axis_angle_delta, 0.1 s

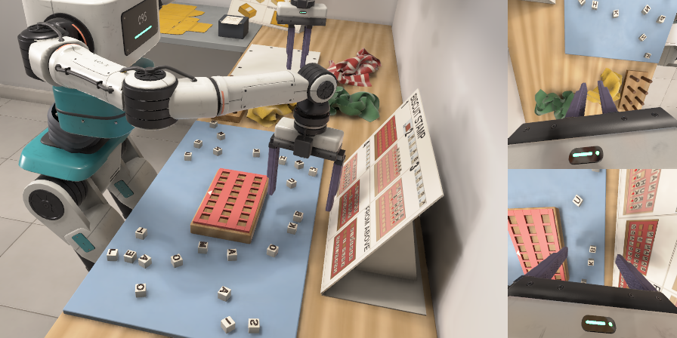R 577 -227 79, 0 0 -100, 98 -19 0, 118. L 502 226 201, 0 0 -100, -97 -23 0, 27. Base. Camera 602 -1035 664, -13 83 -55, 98 19 5

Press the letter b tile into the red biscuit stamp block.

right position: 0.0 0.0 -1.5; rotation: -0.74 -0.38 0.55 0.1; gripper: 8.8
left position: 0.0 0.0 0.0
base: 0.0 0.0 0.0
